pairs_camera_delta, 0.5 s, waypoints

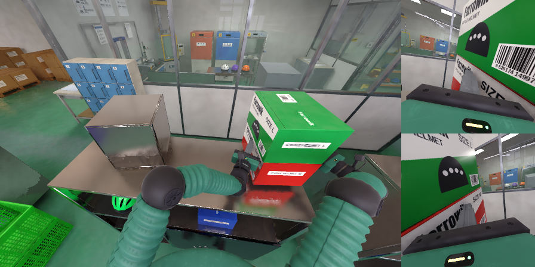R 517 57 674, -46 -58 67, 89 -31 34, 0. L 256 51 682, 47 -58 66, 88 31 -35, 0. Base. Head 0 41. Camera 1946, 0 -75 -66

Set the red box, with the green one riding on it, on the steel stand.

R: position x=-12 y=-5 z=+2 rotation rx=+0.6 ry=-1.9 rz=-1.1 grip=+1 | L: position x=+13 y=+1 z=-5 rotation rx=+0.3 ry=+1.8 rz=+1.2 | base forward=+0 left=+0 turn_left=+0.0
